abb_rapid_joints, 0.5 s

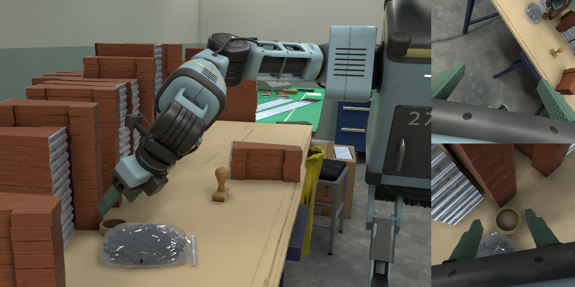R joints -52 124 58 65 -112 87 117, 536 -650 69, -16 -63 -76, -97 25 0, 65. L joints 105 40 -43 136 88 -81 -130, 394 61 303, 31 -67 -67, -72 -63 29, 110. Torso joints 377. Camera 1233 -273 373, -94 -25 -24, -27 96 2
T_ROB_R: MoveAbsJ [-52.0,123.9,58.0,65.0,-112.5,86.7,117.4], vmax, fine, tool0;
T_ROB_R: g_MoveTo 65.0;
T_ROB_L: MoveAbsJ [105.1,40.4,-43.0,135.9,87.7,-81.4,-129.8], vmax, fine, tool0;
T_ROB_L: g_MoveTo 110.0;
Set_torso [377.1];

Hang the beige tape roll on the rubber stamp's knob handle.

T_ROB_R: MoveAbsJ [-54.1,125.9,50.1,61.3,-108.2,78.2,119.0], vmax, fine, tool0;
T_ROB_L: MoveAbsJ [105.0,40.5,-43.1,135.9,87.6,-81.3,-129.9], vmax, fine, tool0;
